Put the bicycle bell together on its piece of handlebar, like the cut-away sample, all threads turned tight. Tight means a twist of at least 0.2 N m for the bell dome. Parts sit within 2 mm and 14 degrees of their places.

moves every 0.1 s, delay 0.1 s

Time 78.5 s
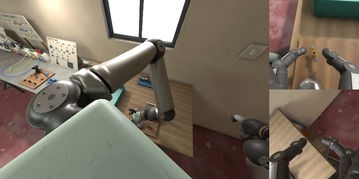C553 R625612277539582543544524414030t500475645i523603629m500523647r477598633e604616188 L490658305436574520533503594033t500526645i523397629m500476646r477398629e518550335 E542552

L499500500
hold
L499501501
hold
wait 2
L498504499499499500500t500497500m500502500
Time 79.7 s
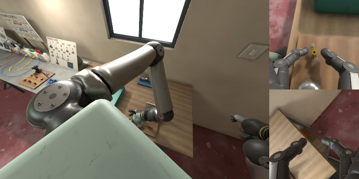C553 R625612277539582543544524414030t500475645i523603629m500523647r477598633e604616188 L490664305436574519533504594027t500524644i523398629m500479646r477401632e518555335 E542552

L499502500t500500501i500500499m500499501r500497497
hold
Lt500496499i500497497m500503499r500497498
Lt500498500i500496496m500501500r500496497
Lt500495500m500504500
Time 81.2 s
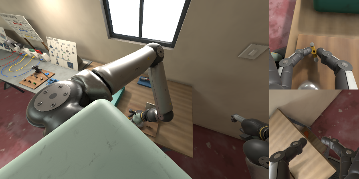C553 R625612277539582543544524414030t500475645i523603629m500523647r477598633e604616188 L490664305436575519533504594008t500513645i523400632m500488647r477400631e518555334 E542552

Li500507505r500507506
Lt500491497i500506505m500513495r500508506
Li500507505r500506505
Lt500492497i500507504r500506504
hold
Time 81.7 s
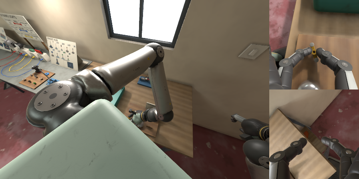C553 R625612277539582543544524414030t500475645i523603629m500523647r477598633e604616188 L490664305436575519533504594006t500513645i523410639m500489646r477408638e518555334 E542552

L499498500i500507504
L499497500i500507504
L499496500
L498495500i500506503
L498493499
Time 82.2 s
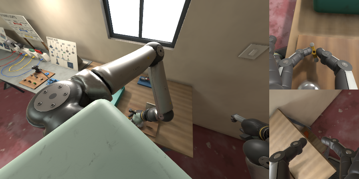C553 R625612277539582543544524414030t500475645i523603629m500523647r477598633e604616188 L490663306436575519533504594006t500513645i523419644m500489646r477416643e518554335 E542552

L499492500
L502489504
L504486510501502498500
L507485518502505493500e493474505
L509486526503508488500
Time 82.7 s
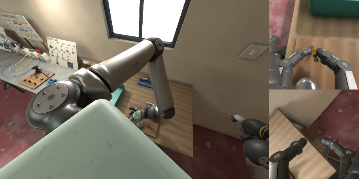C553 R625612277539582543544524414030t500475645i523603629m500523647r477598633e603616188 L492656310440577522536501593006t500513645i523421645m500489646r477416643e516546337 E542552

L512486533504512484500
L514487537506515482500
L514489538507517481500
L515490540509519481500
L515490541510519483500
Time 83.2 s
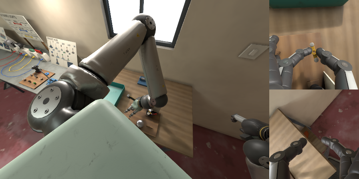C553 R625611277539582543544524414030t500475645i523603629m500523647r477598633e604616188 L501650331478587544558475578006t500513645i523421645m500489646r477416643e504532343 E542552

L516491542511520486500
L517492543512520490500e471503516
L518492544512518495500e464509519
L517493545510516501500e461507517
L518494546509515506500e458509516
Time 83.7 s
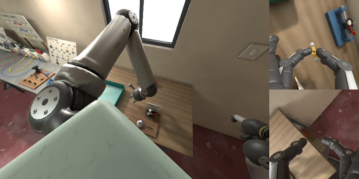C553 R625612277539582543544524414030t500475645i523603629m500523647r477598633e604616188 L512646355508578562575454548006t500513645i523421645m500489646r477416643e487532351 E542552

L519494545507512511500e465514513
L519495545505510515500e478513508
L520496545502508518500e495510503
L520497544500507520500
L520498543499506520500
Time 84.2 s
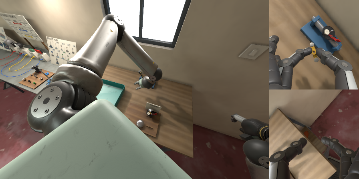C553 R625611277539582543544524414030t500475645i523603629m500523647r477598633e604616188 L524644381498575566593477530006t500513645i523421645m500489646r477416643e479537354 E542552

L520499541499505519500
L518502536499504516500
L514504529499502512500e520519495
L508506520499501507500e512520498
L505508513499501503500
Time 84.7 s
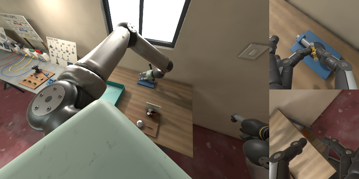C553 R625612277539582543544524414030t500475645i523603629m500523647r477598633e603616188 L532646399481574564597503524006t500513645i523421645m500489646r477416643e491544351 E542552

L502505506
hold
hold
L500499499501500500500
hold
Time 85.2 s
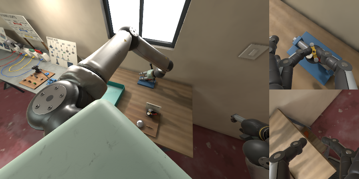C553 R625612277539582543544524414030t500475645i523603629m500523647r477598633e604616188 L533647401481574565597504524006t500513645i523421645m500489646r477416643e492545351 E542552

L499500500
L499502500
L499503500
L499504499
L499505499e500510501
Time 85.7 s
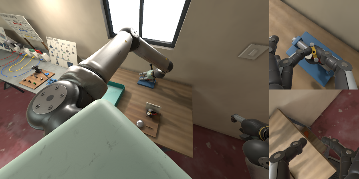C553 R625612277539582543544524414030t500475645i523603629m500523647r477598633e604616188 L533649401481574565597504524006t500513645i523421645m500489646r477416643e493546351 E542552

L499504499e497510501
L499504499e497509500
L499504499
L499504499
L500503499
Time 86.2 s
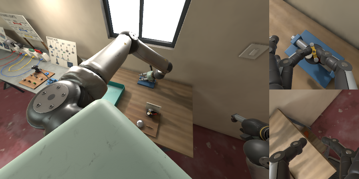C553 R625611277539582543544524414030t500475645i523603629m500523647r477598633e604616188 L533651401481574565597504524006t500513645i523421645m500489646r477416643e492550351 E542552

L499503499
L499504500
L499504500
L499504499
L499503499
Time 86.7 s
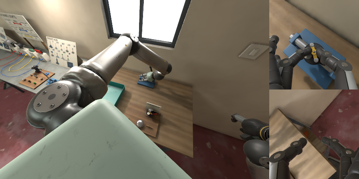C553 R625611277539582543544524414030t500475645i523603629m500523647r477598633e604616188 L533653402481574565597504524006t500512645i523421645m500489646r477416643e492551351 E542552

L499499499
hold
hold
hold
hold
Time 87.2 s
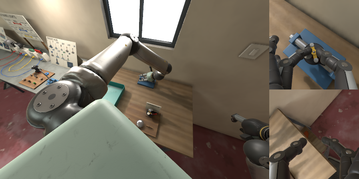C553 R625611277539582543544524414030t500475645i523603629m500523647r477598633e604616188 L533653401481574565597504524006t500512645i523421645m500489647r477416643e492551351 E542552

hold
Lt500493497i500501500m500510496
Lt500497499m500504499r500498499
Lt500501500i500499500m500499500r500499500
Li500499500
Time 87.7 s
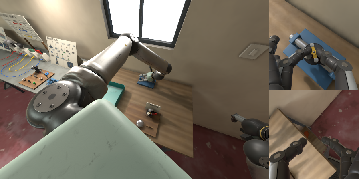C553 R625611277539582543544524414030t500475645i523603629m500523647r477598633e604616188 L533653401481574565597504524008t500513645i523422645m500488647r477415643e492551351 E542552

Lt500501500m500499500
Lt500501500m500499500r500501500
Lt500503500i500496498m500497500r500497498
Lt500506500i500490495m500494500r500492495
Li500486492m500493500r500487491
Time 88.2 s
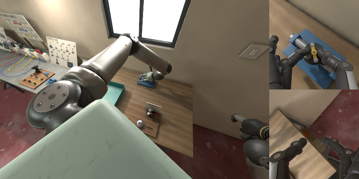C553 R625611277539582543544524414030t500475645i523603629m500523647r477598633e604616188 L533653401481574565597504524013t500516645i523417643m500486647r477413641e492551351 E542552

L500499499i500487491m500494500
Li500490492m500498500r500491493
Li500490492m500501500r500492494
hold
L499495499
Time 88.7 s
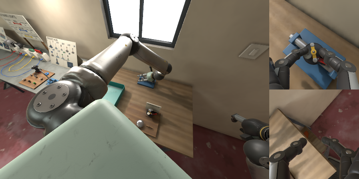C553 R625611277539582543544524414030t500475645i523603629m500523647r477598633e604616188 L533653401481574565597504524021t500520645i523401632m500481647r477401633e492551351 E542552

L499491499t500501500i500497498m500499500r500496496
L499487499t500503500m500497500
L499486499t500501500i500499499m500499500
L500485500t500504500m500496500r500497498
L499485500
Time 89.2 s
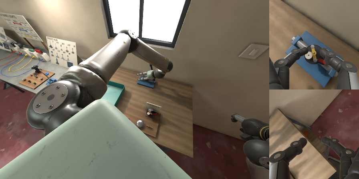C553 R625611277539582543544524414030t500475645i523603629m500523647r477598633e604616188 L533647401481574565597504524025t500522645i523399631m500480647r477401632e490547352 E542552

L499490499i500497497r500496496
Lr500498498
Li500496496
Li500496496
hold
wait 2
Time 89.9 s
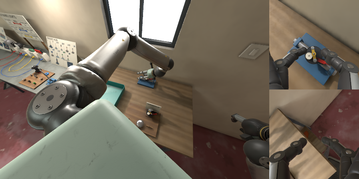C553 R625611277539582543544524414030t500475645i523603629m500523647r477598633e604616188 L533645401481574565597504524030t500525645i523400631m500477647r477398629e490546352 E542552

L499498498
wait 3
Lt500502501i500499499m500498501r500501501
Lt500513504i500504504m500487504r500507506
Lt500527505i500513509m500474504r500517512
Lt500541501i500520512m500458500r500524514
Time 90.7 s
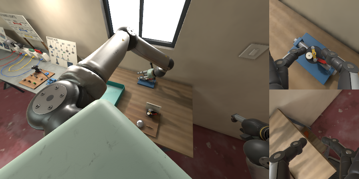C553 R625611277539582543544524414030t500475645i523603629m500523647r477598633e604616188 L533645401481574565597504524042t500530647i523402634m500471649r477401632e490546352 E542552

Lt500539497i500518510m500460496r500522512
Li500515507r500514507
Lt500516496
Lt500509498
hold
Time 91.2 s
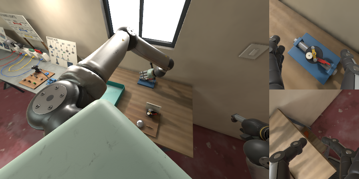C553 R625611277539582543544524414030t500475645i523603629m500523647r477598633e604616188 L533645401481574565597504524126t500571646i523425646m500427647r477425646e490546352 E542552

Lt500503499
L499496497
L498491492499499499500
L496485485499498498500t500499500i500501500m500501500r500501500
L495482477498496496500t500496501i500503501m500503501r500503501
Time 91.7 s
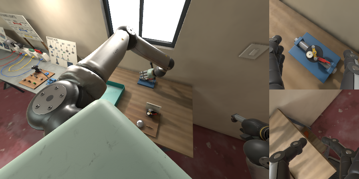C553 R625611277539582543544524414030t500475645i523603629m500523647r477598633e604616188 L532642399481575564597503525126t500575645i523426646m500426646r477426647e488543352 E542552

L494481469497493493500t500498500i500503500m500503500r500503500e493482500
L492480462496491491500t500499500i500501500m500501500r500501500e495471497
L490481457495489490500t500497501i500502501m500502501r500502501e499464493
L489484454495486489500t500499499i500501500m500502500r500501500e498468493
L489487453494485488500t500496499i500504500m500505500r500505500e493475495
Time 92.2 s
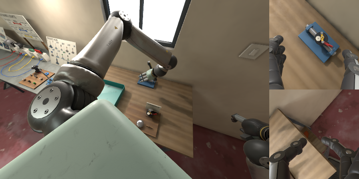C553 R625611277539582543544524414030t500475645i523603629m500523647r477598633e604616188 L528632379484581556591490540125t500572646i523429647m500429647r477429647e484528351 E542552

L489490453493484488500t500498499i500506499m500503499r500508499e492478495
L489493451492483488500t500495499i500508499m500505499r500510499e490486498
L489496450491482488500t500493500i500509500m500504500r500504500e489493500
L489499451491482489500t500490500i500504500m500507500r500503500e491494500
L489502451491481490500t500491500i500505500r500505500e492497501
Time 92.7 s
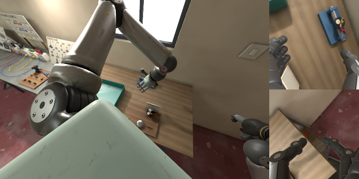C553 R625611277539582543544524414030t500475645i523603629m500523647r477598633e604616188 L522629352489591540571479568111t500565645i523439647m500436647r477439647e479520350 E542552

L490504451491481490500t500492500i500507500m500507500r500508500e493503503
L490508450490480491500t500493500i500504500m500508500r500510500e494508505
L489512452490480492500t500494500i500506500r500510500e497512505
L489516454491481493500t500494500i500505500m500505500r500504500e500515506
L490520456491482494500t500494500m500505500r500504500e505519505
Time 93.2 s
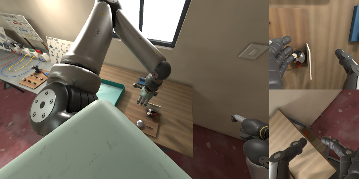C553 R625611277539582543544524414030t500475645i523603629m500523647r477598633e604616188 L517633326494598521538482591090t500554645i523446647m500447647r477450647e477524352 E542552

L491524457491483494500t500494500i500505500m500505500r500503500e507523505
L491527460491484495500t500500499i500505500m500505500
L491529464492485496500t500499499m500504500
L492530469494487497500t500499500i500503500
L494528476495490498500t500501500i500501500m500501500
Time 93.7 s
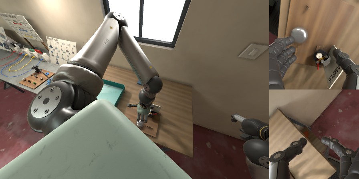C553 R625611277539582543544524414030t500475645i523603629m500523647r477598633e604616188 L512648304499600505507495600080t500550645i523453647m500453647r477453647e483540354 E542552

L495525482496493499500t500497500i500502500m500502500r500503500e499534503
L496520489498497499500t500499500i500501500m500501500r500501500e494531502
Re498499501 L497513494499499499500e496520502
L499505497t500499500
hold
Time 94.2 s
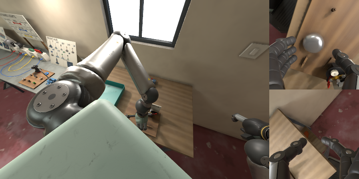C553 R625611277539582543544524414030t500475645i523603629m500523647r477598633e604616188 L511659297500600500497500600078t500549645i523454647m500454647r477454647e482552354 E542552

hold
Lt500499500
L499503500t500497500i500503500m500503500r500503500
L498509499t500498500i500501500m500501500r500501500
L498514498500500501500t500495500i500503500m500503500r500503500
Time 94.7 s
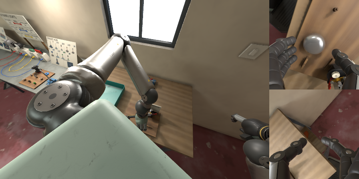C553 R625611277539582543544524414030t500475645i523603629m500523647r477598633e604616188 L511661297500600500497500600074t500547645i523455647m500455647r477456647e482554355 E542552

L498514499t500498500
L499511499t500496500i500503500m500504500r500503500
L499507499m500502500r500502500
L499504499t500499500i500501500m500501500r500501500
Lt500499500i500501500m500501500r500501500
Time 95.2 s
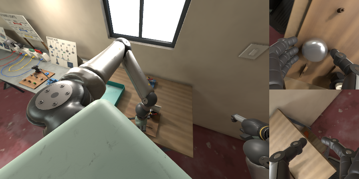C553 R625611277539582543544524414030t500475645i523603629m500523647r477598633e604616188 L510667297500600500497500600068t500544645i523458647m500458647r477458647e483559354 E542552

Lt500495500i500503500m500503500r500503500
Lt500491500i500505500m500505500r500505500
hold
Lt500490499i500506500m500506500r500506500
Lt500491498i500507499m500507499r500507499
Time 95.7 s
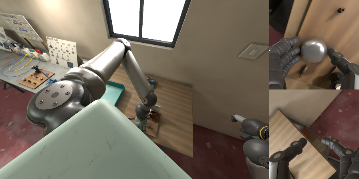C553 R625611277539582543544524414030t500475645i523603629m500523647r477598633e604616188 L510667297500600500497500600056t500536645i523463647m500463647r477463647e483559354 E542552

Lt500491498i500507499m500508499r500507499
Lt500492498i500506499m500509499r500506499
Lt500492499i500505500m500510499r500505500
Lm500511499
Lt500492499
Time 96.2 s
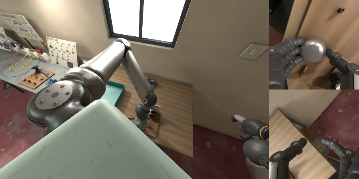C553 R625611277539582543544524414030t500475645i523603629m500523647r477598633e604616188 L510667297500600500497500600053t500533644i523471646m500463647r477470646e483559354 E542552

Lt500491499i500502500m500511499r500503500
hold
L500498500
L500497500
L499496499
L499495499
L500494499
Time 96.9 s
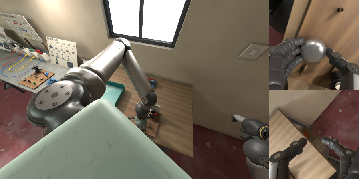C553 R625611277539582543544524414030t500475645i523603629m500523647r477598633e604616188 L510666297500600500498500600052t500533645i523472646m500464647r477470646e483558354 E542552

L500492499
L499489499
L499487501
L500483505500498500500
L501478510500494500500
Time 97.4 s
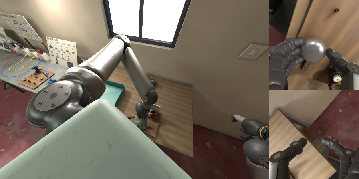C553 R625611277539582543544524414030t500475645i523603629m500523647r477598633e604616188 L510660297500600500497500600052t500533645i523472646m500464647r477470646e481553355 E542552

L502473517500488500500e480474504
L502470524500481500500e472470504
L503467531500475500500
L504467537500471500500
L505471540500469500500
